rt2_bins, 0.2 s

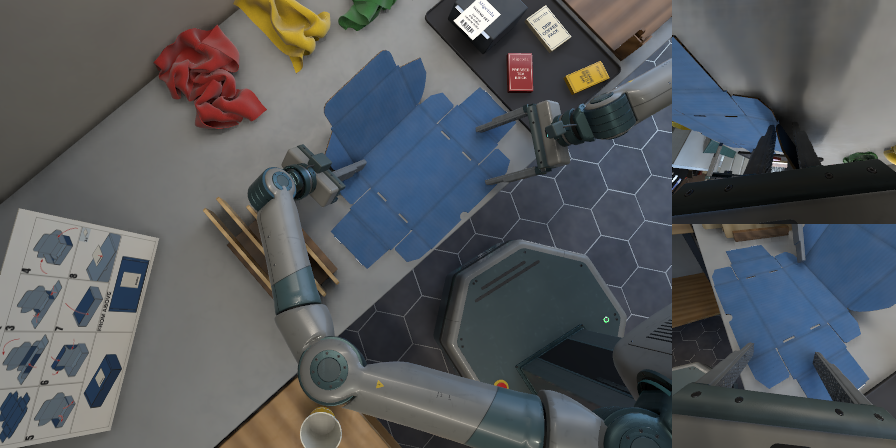R 540 33 779, 25 59 -77, 92 -39 0, 110. L 686 296 786, 2 -73 -69, 96 20 -19, 30. Base. Camera 492 464 1858, 9 -6 -99, -52 -85 0

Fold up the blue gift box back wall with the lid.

0 128 128 128 128 128 128 36 128 128 128 128 127 129 254 128 128 128
